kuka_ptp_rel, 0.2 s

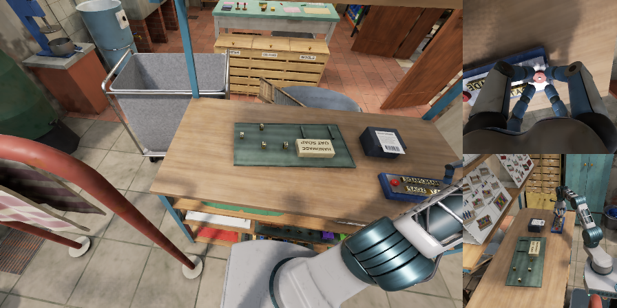R joints 59 -4 46 58 0 77 98, 437 -548 64, 0 0 -100, -88 -47 0, 32, tips 0 -25 157, 24 0 157, 0 26 158, -25 0 157. Torso joints 546. Base. Camera 14 174 651, 60 9 -79, 15 -99 0

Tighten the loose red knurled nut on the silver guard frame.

PTP_REL {A1 1.06, A2 -1.42, A3 0.55, A4 0.47, A5 0.27, A6 -1.04, A7 -12.32}
GRIP(31.0)
SET_middle({middle_x 0.0, middle_y -1.0, middle_z -0.3})
